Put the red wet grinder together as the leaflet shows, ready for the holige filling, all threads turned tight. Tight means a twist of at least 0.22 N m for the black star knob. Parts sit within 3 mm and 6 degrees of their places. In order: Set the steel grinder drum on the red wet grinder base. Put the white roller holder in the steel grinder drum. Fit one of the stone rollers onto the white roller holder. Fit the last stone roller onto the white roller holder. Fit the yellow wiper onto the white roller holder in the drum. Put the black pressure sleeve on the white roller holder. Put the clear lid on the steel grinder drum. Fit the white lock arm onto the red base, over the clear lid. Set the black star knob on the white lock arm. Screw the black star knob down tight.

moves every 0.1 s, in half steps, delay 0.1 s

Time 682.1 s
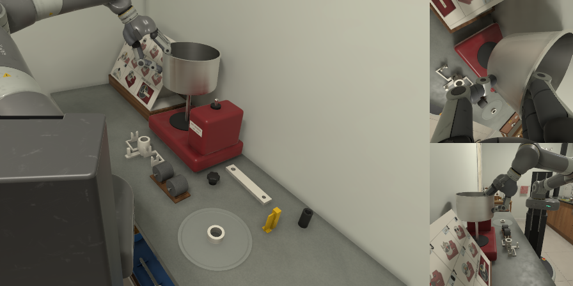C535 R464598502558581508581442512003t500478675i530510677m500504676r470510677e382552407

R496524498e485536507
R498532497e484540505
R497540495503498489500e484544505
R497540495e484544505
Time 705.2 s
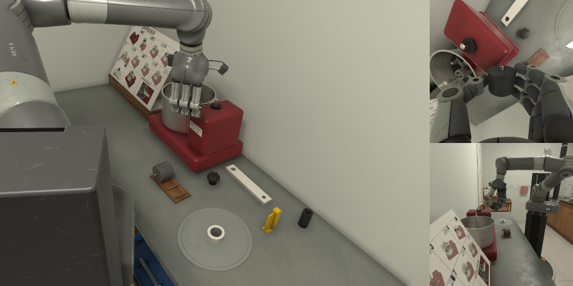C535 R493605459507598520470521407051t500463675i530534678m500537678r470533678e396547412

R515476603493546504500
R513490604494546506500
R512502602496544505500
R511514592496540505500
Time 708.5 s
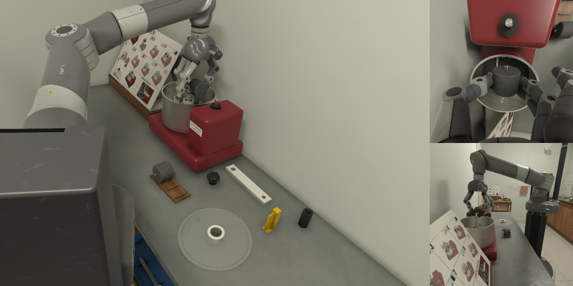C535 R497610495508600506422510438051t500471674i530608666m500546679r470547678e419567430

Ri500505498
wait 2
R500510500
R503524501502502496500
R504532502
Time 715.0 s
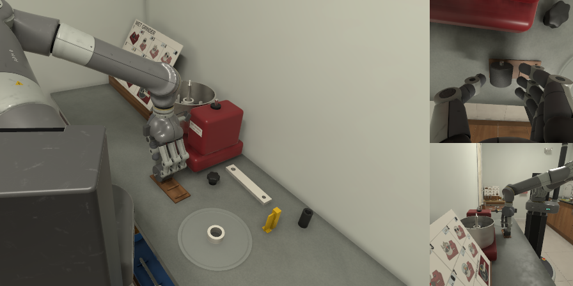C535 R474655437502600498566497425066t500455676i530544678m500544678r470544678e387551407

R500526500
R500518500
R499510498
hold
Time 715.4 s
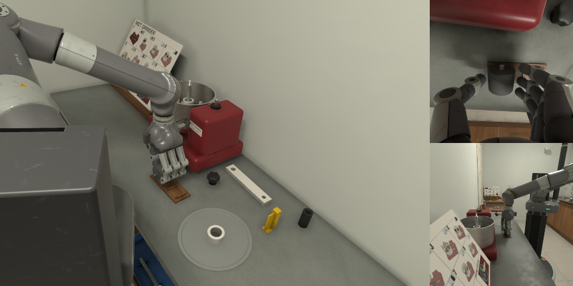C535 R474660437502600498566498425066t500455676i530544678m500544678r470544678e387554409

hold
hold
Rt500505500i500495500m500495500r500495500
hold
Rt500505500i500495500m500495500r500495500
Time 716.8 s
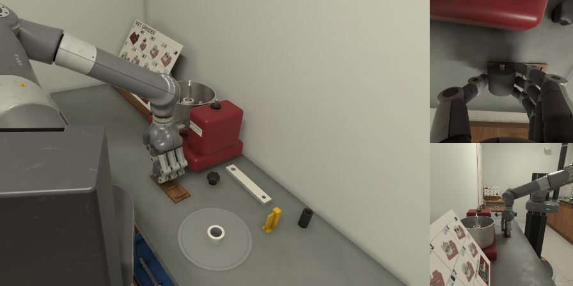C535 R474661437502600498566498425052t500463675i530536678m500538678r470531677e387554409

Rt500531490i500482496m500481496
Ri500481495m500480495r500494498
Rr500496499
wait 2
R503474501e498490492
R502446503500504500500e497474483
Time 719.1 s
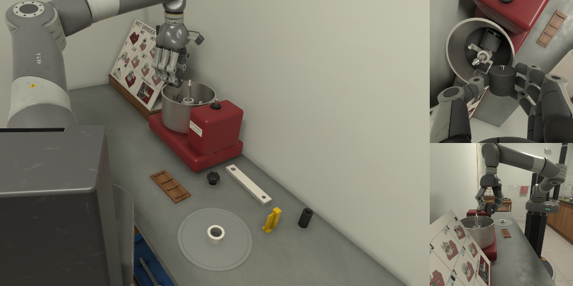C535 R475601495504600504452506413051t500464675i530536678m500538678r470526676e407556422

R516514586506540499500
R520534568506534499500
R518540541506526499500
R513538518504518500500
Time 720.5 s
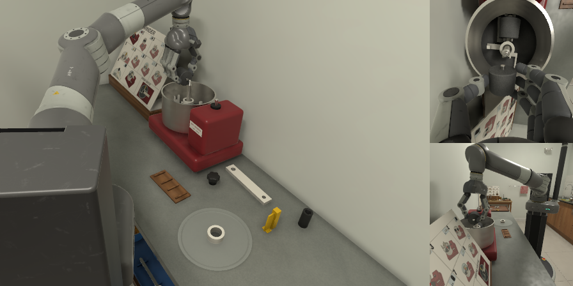C535 R480609517508600506422510438051t500464675i530536678m500539678r470526677e425569432

hold
Rt500529490i500514500m500478494r500513501
Ri500515500r500518503
Ri500516501m500476494r500518503
Rt500521492i500516499m500469492r500518501
Rt500518494i500503500m500465492r500518501
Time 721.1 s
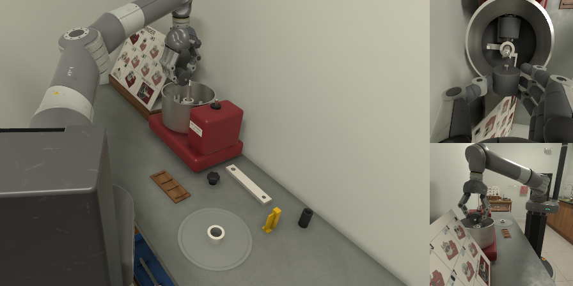C535 R480609517508600506422510438051t500473673i530552679m500547679r470540680e425569432

Ri500496499r500518500
Ri500492500r500518499
Rm500465491r500518498
Ri500497500r500518497
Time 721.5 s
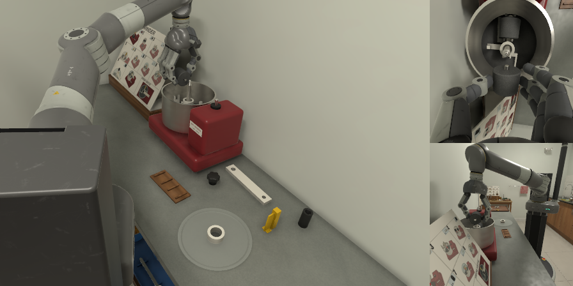C535 R480610517508600506422510438051t500472674i530551678m500546679r470562680e425569432

Rr500518496
Rr500518495
hold
Rr500494504
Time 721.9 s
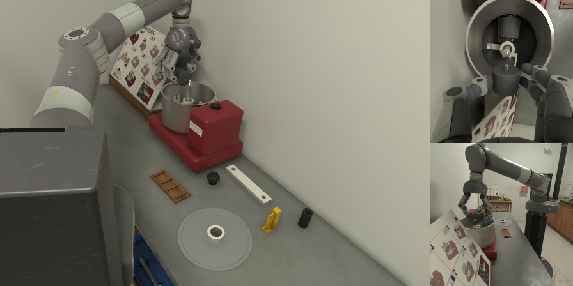C535 R480610517508600506422510438051t500472674i530549678m500546679r470584675e425569432

Rr500501501
Rr500511496
Rr500518493
Rr500518492
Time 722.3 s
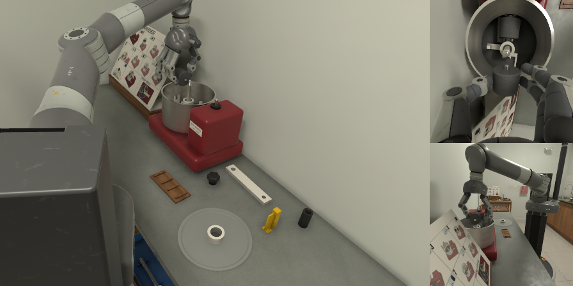C535 R480610517508600506422510438051t500472674i530549678m500546679r470590674e425569432

Rr500512495
Rr500509496
Rr500507497
Rr500506497
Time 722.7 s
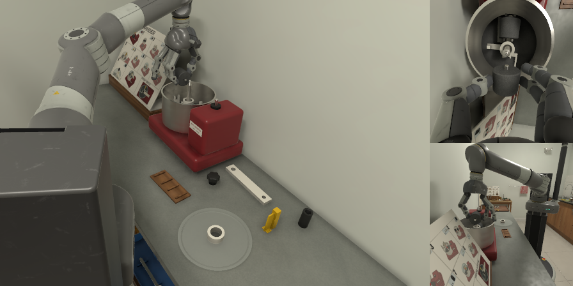C535 R480610517508600506422510438051t500472674i530549678m500546679r470606668e425569432

hold
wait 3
R499498498
hold
hold
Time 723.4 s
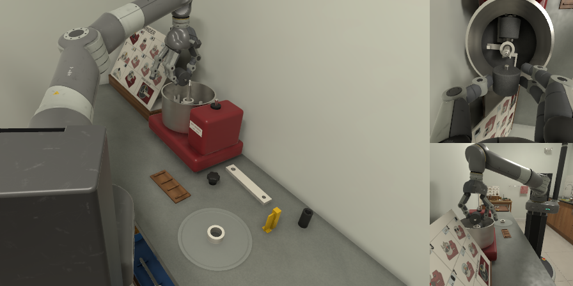C535 R480610517508600506422510438051t500472674i530549678m500546679r470610665e425569432

hold
R500510500500502500500
R501524502e495526503
R502532503502502499500e492530502
R504534502
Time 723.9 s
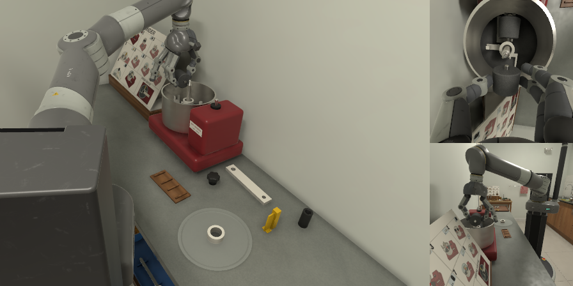C535 R480612517508599506421510439051t500472674i530549678m500546679r470610665e425572432

R499538498
R499540498
R500538500
R500530500
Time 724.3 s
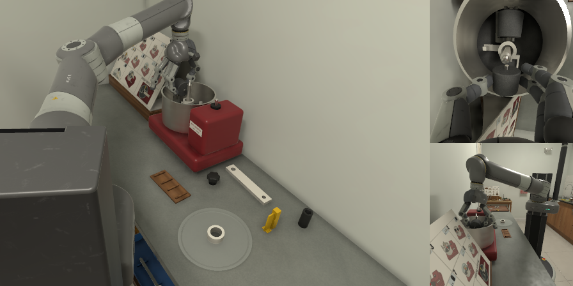C535 R480623517509599507421511440051t500472674i530549678m500546679r470610665e422578432

R499524498
R499522498
R500522500
R500520500
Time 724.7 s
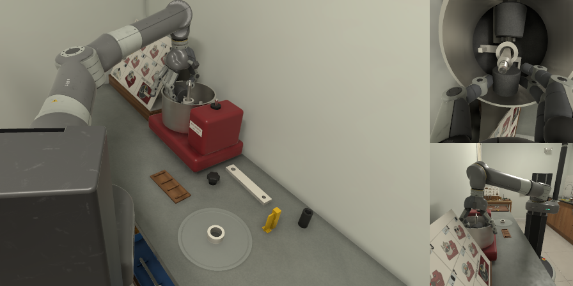C535 R480629517509599507421511440051t500472674i530549678m500546679r470610665e421582432

R500518500
R499516498e497520499
R499518498e497520499
R497518502
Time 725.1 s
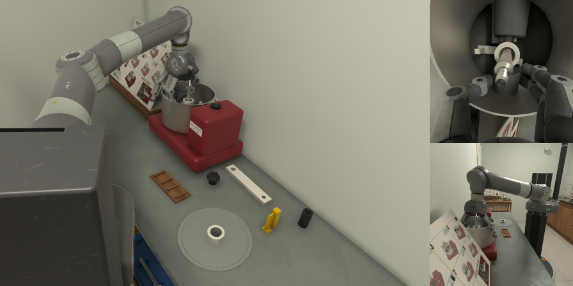C535 R481633517508599507421511440051t500472674i530549678m500546679r470610665e421585432

R496510500
hold
R497502502
hold
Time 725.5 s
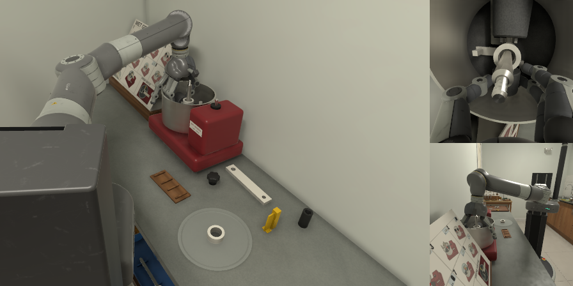C535 R481635517508599507421511440051t500472674i530549678m500546679r470610665e420586432

Rt500501500m500499500r500504498
Rt500501500m500513500
Rt500501500m500517499r500504498
Rm500516499r500504498
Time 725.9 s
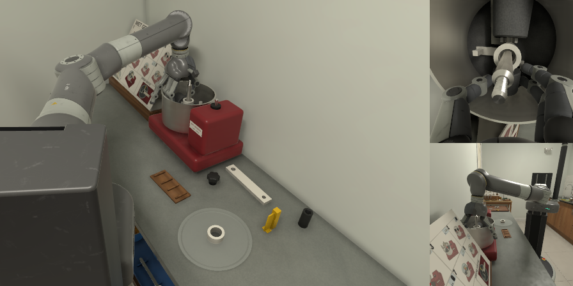C535 R481635517509599508421512440055t500472674i530549678m500550680r470614664e420586432

Rm500513498r500504498
Rt500499500i500499501m500509498r500504498
hold
hold
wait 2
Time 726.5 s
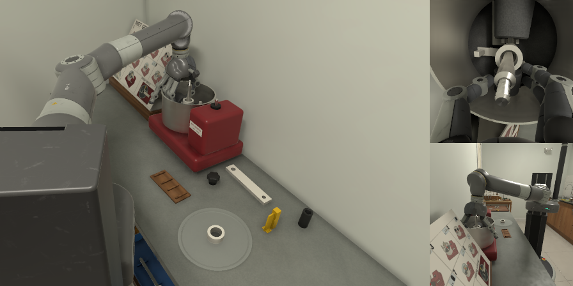C535 R482635517509599508421512439060t500473674i530549679m500556679r470620661e420586432

R495474503
R499444503
R498414501i500499499m500490500r500506495
R501398497i500500499m500483500
R509390488499496498500m500485500e521434497
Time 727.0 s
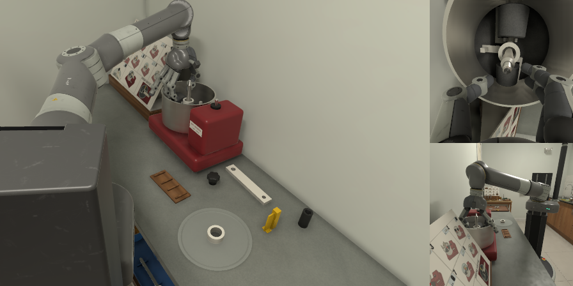C535 R481621518509599507421511439061t500472674i530548679m500556679r470622659e423575432

R518394475498488501500m500497500r500503498e516434492
R535416446498478504500m500504500e500436488
R555442420498470504500m500506500e485438483
R562472405498466504500e484446481
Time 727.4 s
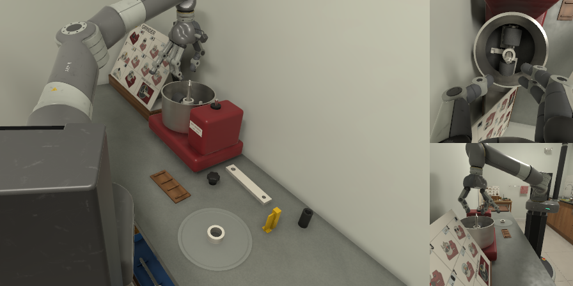C535 R486602511507599507427510432053t500472674i530548678m500548679r470627655e424564431

R566488400496464505500e490448480
R567504397495464503500
R568512399495466503500
R566520400493466504500
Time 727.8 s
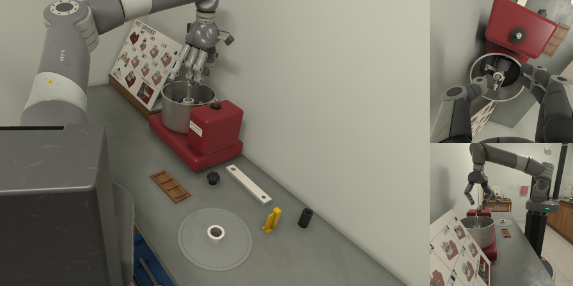C535 R500598489502600508448508415057t500472674i530548678m500552679r470626655e422552427

R568524399494466501500
R566528400494464501500
R564530401494464501500e534470491
R567534402494466501500e541476494
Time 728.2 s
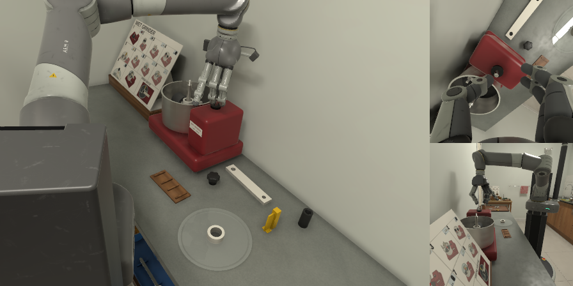C535 R516604464497600504477503403057t500472674i530548678m500552679r470626655e428540423

R566536404494466501500e544476495
R563536404494466501500
R562540405494466501500
R563542406495464499500
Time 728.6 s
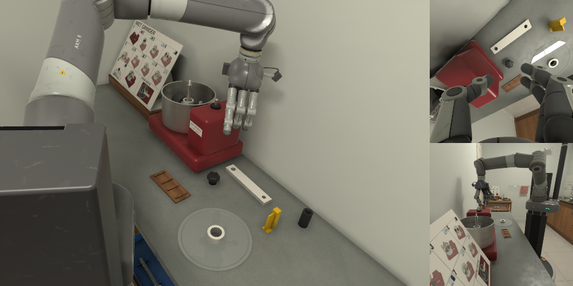C535 R531612443495600499504500400057t500472674i530548678m500552679r470626655e440534421

R563544406495464499500
R560544406495466499500
R561546407495466499500e558500496
R559550408495466499500e559506497
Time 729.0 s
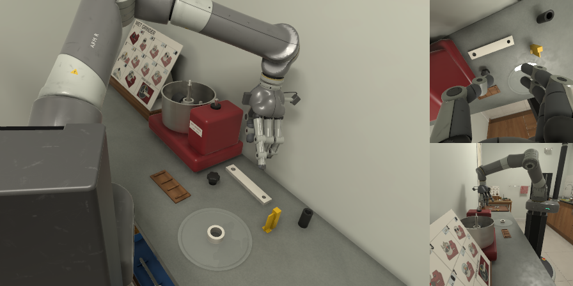C535 R543620424496600495528497404057t500472674i530548678m500552679r470626655e449532420

R559552411495466499500e561506496
R556550418496468498500
R547546427496472498500
R534540447495480496500
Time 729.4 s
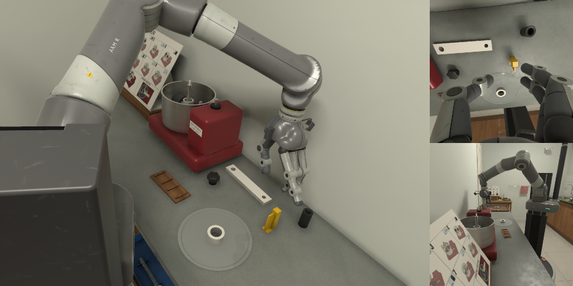C535 R557633402497600491555494416057t500472674i530548678m500552679r470626655e467533417

R520534467498488497500
R510518485499494498500
R502506496499498498500
hold
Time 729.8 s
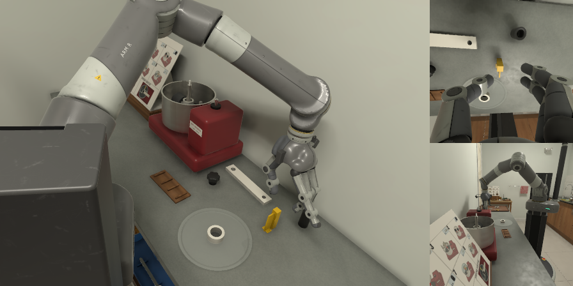C535 R561639396499599489562492422057t500472674i530548678m500552679r470626655e471534417

hold
hold
hold
R501518502
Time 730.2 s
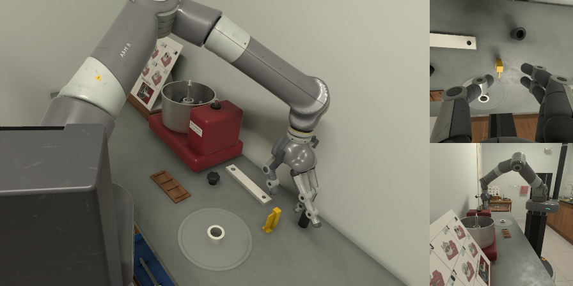C535 R561639396500599489562491422057t500472674i530548678m500552679r470626655e470535417

R499538503
R499548503500502500500
R499546503
R498538501
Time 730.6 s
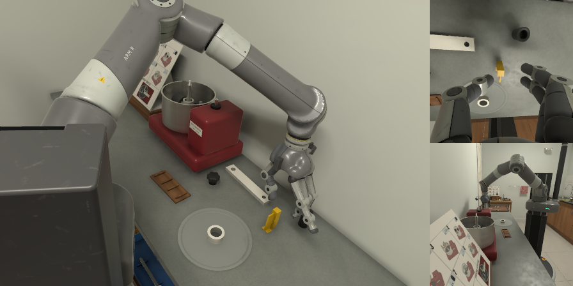C535 R561647396500599489561491421057t500472674i530548678m500552679r470626655e473540420

R500530500
R501524497
R501516497
R500508500e499512505
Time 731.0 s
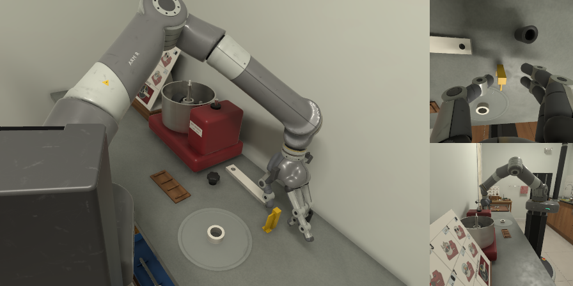C535 R561654396500599489561491421057t500472674i530548678m500552679r470626655e474542421

Re498508504
hold
hold
Rt500509502i500490500m500488500
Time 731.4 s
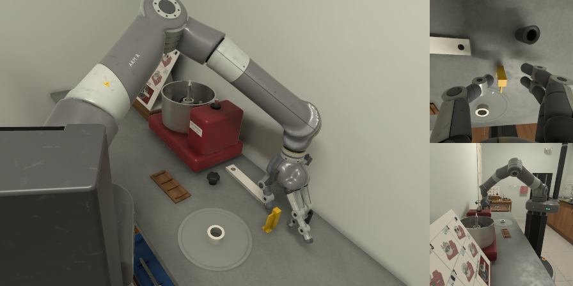C535 R561655396500599489561491421057t500472674i530548678m500552679r470626655e474543421

Rt500513502m500488501
Rt500513501m500489502
Rt500508500m500490501
Rm500489501
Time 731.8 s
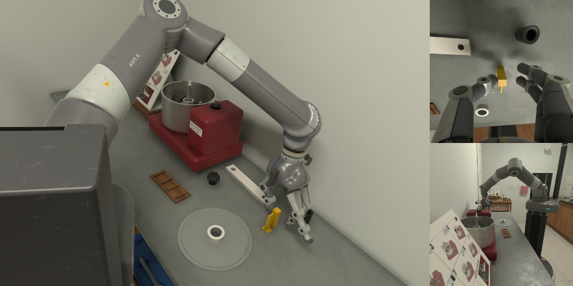C535 R561655396500599489561491421037t500481676i530540678m500542679r470626655e474543421

Rm500488500
Rm500488499
Rm500487499
Rm500487498
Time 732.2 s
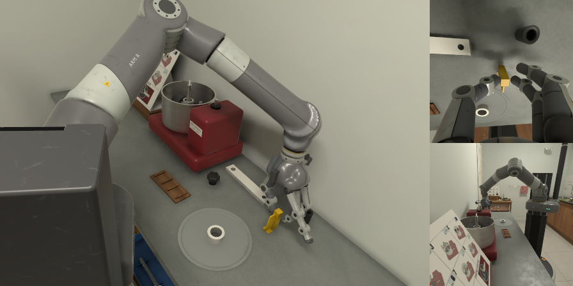C535 R561655396500599489561491421019t500485676i530539678m500527680r470626655e474543421

Rm500489499
Rt500501500m500487497
Rt500503500m500486497
R500498500t500505499m500487496
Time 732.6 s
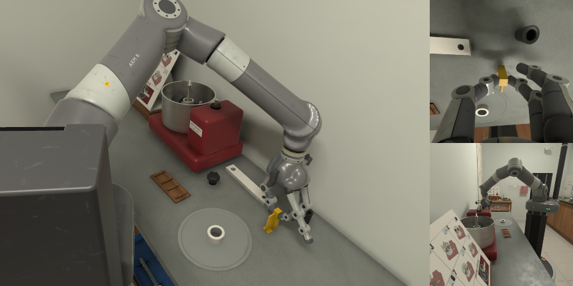C535 R561654396500599489561491421014t500483677i530539678m500520680r470626655e474543421

R498480501500496500500t500508498
R496460505500490500500t500511496
R491444512500478500500t500513494
R486436520500466500500
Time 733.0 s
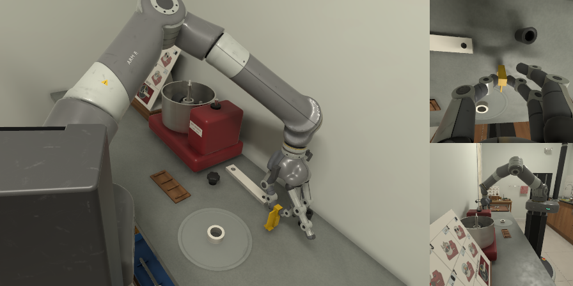C535 R561648397501599489565491425013t500483677i530539678m500519680r470626655e470537419

R480426528498456501500
R472418535498448501500
R465416547500444500500
R459416552500440500500e442438458
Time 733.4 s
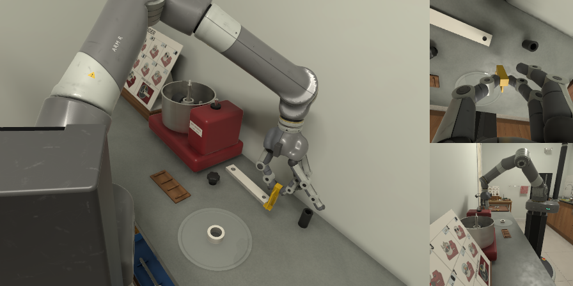C535 R557634403504599490585491448012t500486675i530539678m500521680r470626655e463526413

R455420557498440501500
R449426563498440501500
R447432567499440503500
R446436570499440503500
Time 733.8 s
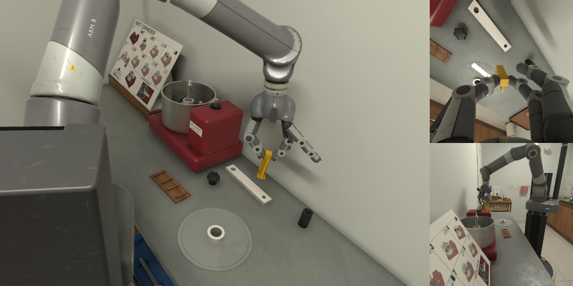C535 R545614418509599493600490498012t500486675i530539678m500521680r470626655e447510399

R444444573499440503500
R441450577500440500500
R442452579500440500500
R441456580499440503500
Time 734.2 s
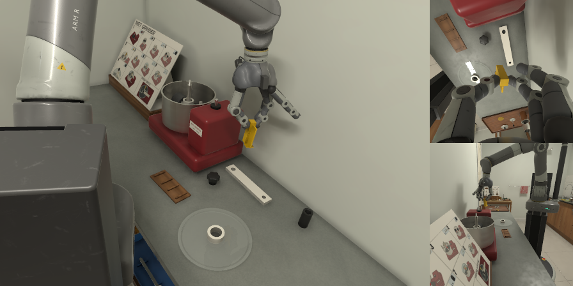C535 R532601434512599498589491544012t500486675i530539678m500521680r470626655e442503389

R442462582499440503500e491492485
R441468584500440500500
R440472587500440500500
R444476590501440502500
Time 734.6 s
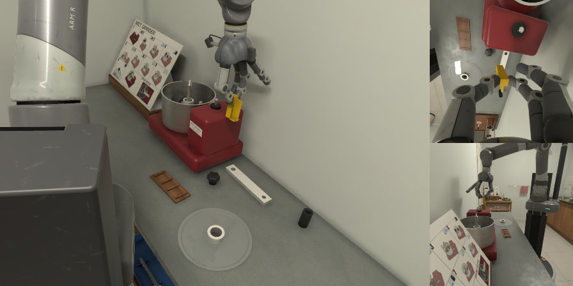C535 R519593453511599502559491580012t500486675i530539678m500521680r470626655e440502387

R448482592501440502500
R449488594501442502500
R450494595501442502500
R454498598503440501500
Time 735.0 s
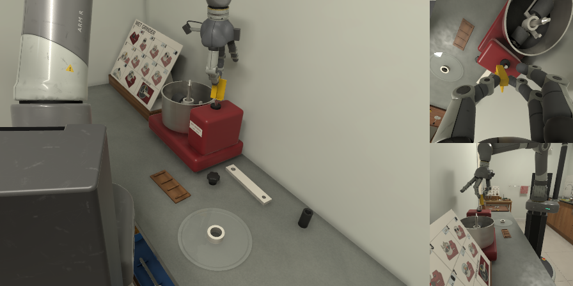C535 R507589474508599507517492598012t500486675i530539678m500521680r470626655e442505393

R462506600502440499500e513540553
R469516600500440500500e521550562
R479524597501444502500e531554563
R492528588503448501500
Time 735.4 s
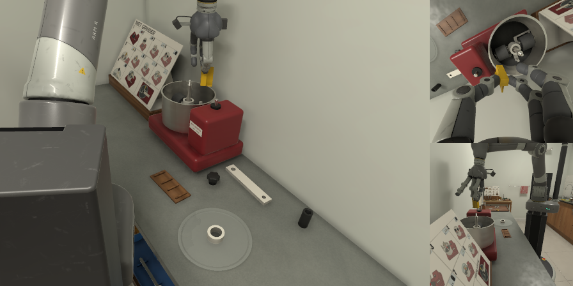C535 R498591497504600509470493595012t500486675i530539678m500521680r470626655e447516407

R504530572503456501500
R509530558503464501500
R510528540503474501500
R507522524503484501500
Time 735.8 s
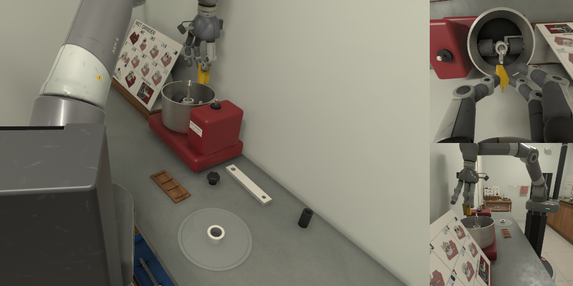C535 R498598512501599510442492581012t500486675i530539678m500521680r470626655e455528416

R503512512
hold
R502500499500500500500
hold
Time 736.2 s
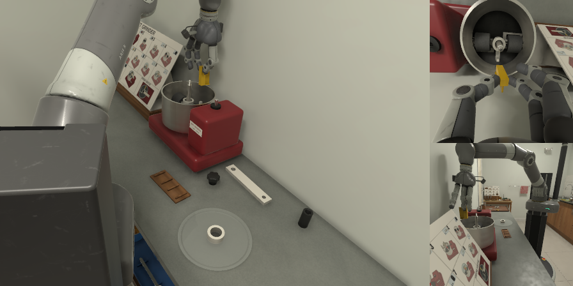C535 R499600514500599511438491578012t500486675i530539678m500521680r470626655e456530417

hold
hold
R505510497508498505500
R508520493512496509500
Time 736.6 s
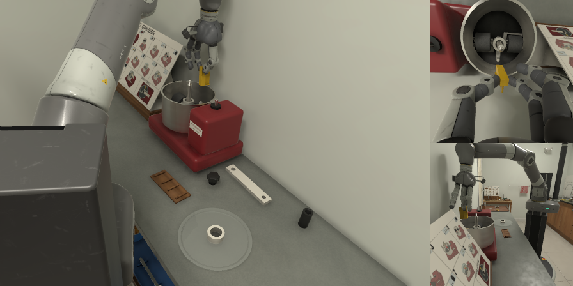C535 R499600514499599512437491577012t500486675i530539678m500521680r470626655e456530417

R509530492510498508500
R504538495508498505500
R502546499
R500544500
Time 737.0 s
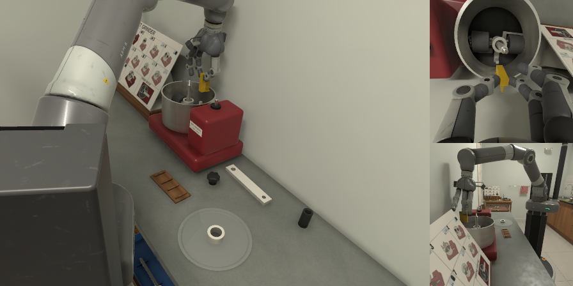C535 R501609513494598518437482575012t500486675i530539678m500521680r470626655e458526415

R500540500
R500532500
R499522498
R501516497
